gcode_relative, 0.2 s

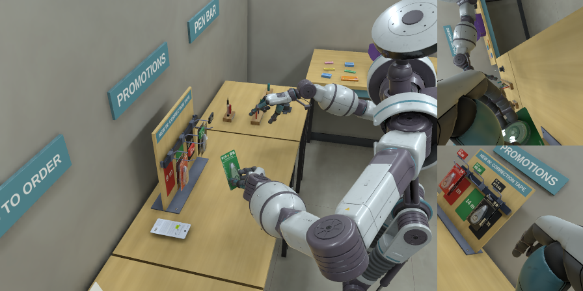R 582 -373 171, 55 11 -83, 72 45 53, 66, tips 22 -1 153, 21 116 155, 8 55 93. L 566 140 191, 81 -42 -42, 50 86 9, 32, tips 22 -32 153, 33 -84 154, 9 -85 155. Base. Camera 247 1332 1183, 26 -79 -56, -96 -29 -4

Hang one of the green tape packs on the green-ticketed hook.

T1 G91 G1 X0.0 Y0.0 Z0.0 A0.0 B0.0 C0.0 S66.1
T2 G91 G1 X14.9 Y-30.9 Z2.9 A-1.5 B0.0 C4.6 S17.2
